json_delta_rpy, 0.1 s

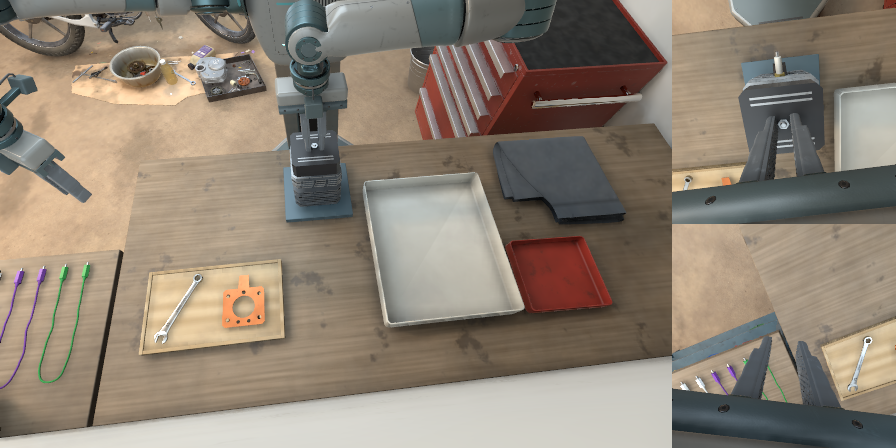R 558 -511 227, 0 0 -100, 52 85 0, 33. L 481 -20 216, 1 0 -100, -2 100 0, 18. Base. Camera 973 -44 813, -43 7 -90, 12 99 2

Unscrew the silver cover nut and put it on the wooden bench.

{"left": {"rotation": {"roll": 0.1, "pitch": 0.0, "yaw": -6.0}}}
